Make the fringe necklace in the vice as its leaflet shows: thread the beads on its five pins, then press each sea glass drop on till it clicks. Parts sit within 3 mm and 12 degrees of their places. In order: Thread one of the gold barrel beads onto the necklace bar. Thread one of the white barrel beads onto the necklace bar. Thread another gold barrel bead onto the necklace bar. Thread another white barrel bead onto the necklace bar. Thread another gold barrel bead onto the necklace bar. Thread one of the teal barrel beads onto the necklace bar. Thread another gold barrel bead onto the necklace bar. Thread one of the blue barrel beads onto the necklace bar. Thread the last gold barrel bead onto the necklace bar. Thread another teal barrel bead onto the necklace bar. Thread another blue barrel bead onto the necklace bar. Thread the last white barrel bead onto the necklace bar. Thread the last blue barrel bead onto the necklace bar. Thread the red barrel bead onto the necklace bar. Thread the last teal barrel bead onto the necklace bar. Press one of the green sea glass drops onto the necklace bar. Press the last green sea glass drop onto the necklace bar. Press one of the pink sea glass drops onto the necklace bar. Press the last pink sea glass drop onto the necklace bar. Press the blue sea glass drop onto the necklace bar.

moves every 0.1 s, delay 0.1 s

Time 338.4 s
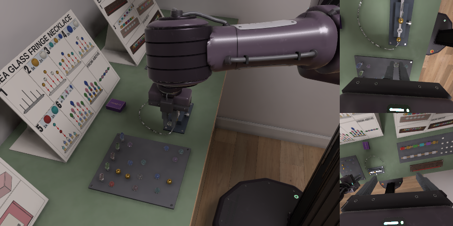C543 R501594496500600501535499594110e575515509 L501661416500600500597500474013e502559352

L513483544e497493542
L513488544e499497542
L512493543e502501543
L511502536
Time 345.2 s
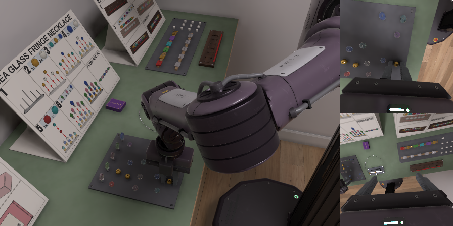C543 R500594495500600501535499594110e575515509 L499680373500600500597500474021e518567316

L502500500
L502499500500500500479
hold
hold
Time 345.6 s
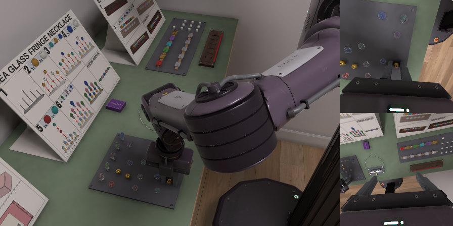C543 R501594495500600501535499594110e575515509 L499680373500600500597500474021e518567316

L501499501
hold
hold
L501499501
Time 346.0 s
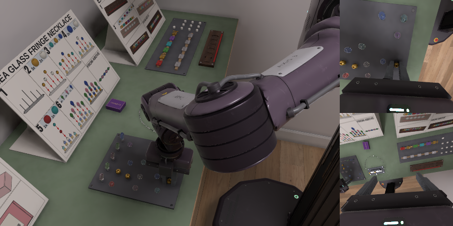C543 R500594495500600501535499594110e575515509 L499680373500600500597500474013e518567316

L502496506
L503492513
L505486525
L506481536
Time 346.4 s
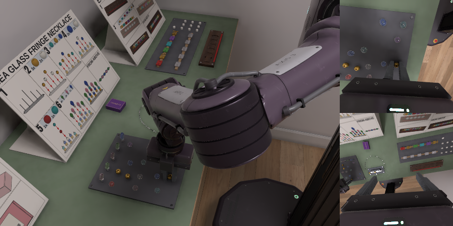C543 R500594495500600501535499594110e575515509 L500677379500600500597500474013e516566319

L507479542e480495531
L507478545e479492535
L507478545e481492538
L507479545
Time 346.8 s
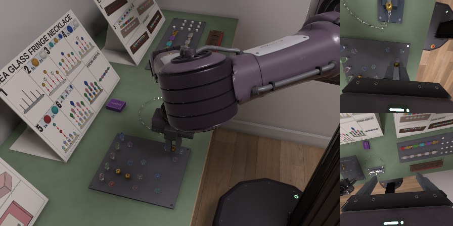C543 R500594495500600501535499594110e575515509 L503668398500600499597500474013e508563334

L507480546
L508481547
L508481547
L507483547
